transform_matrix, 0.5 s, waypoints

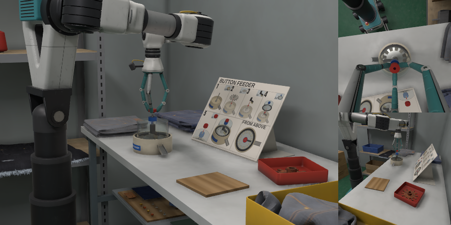R 487 146 164, 0 0 -100, 76 65 0, 24, tips 0 -19 199, 16 10 199, -15 9 199. Base. Camera -540 -1317 467, 59 79 -17, 80 -60 0
matrix: -0.647 0.762 -0.004 0.487 0.762 0.647 0.003 0.146 0.005 -0.001 -1.000 0.164; gripper: 0.024; thumb: 0.000 -0.019 0.199; index: 0.016 0.010 0.199; middle: -0.015 0.009 0.199
base: 0.000 0.000 0.000

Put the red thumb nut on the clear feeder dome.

matrix: -0.647 0.763 -0.004 0.487 0.763 0.647 0.003 0.146 0.005 -0.001 -1.000 0.158; gripper: 0.009; thumb: 0.000 -0.001 0.193; index: -0.007 -0.004 0.189; middle: 0.007 -0.007 0.189
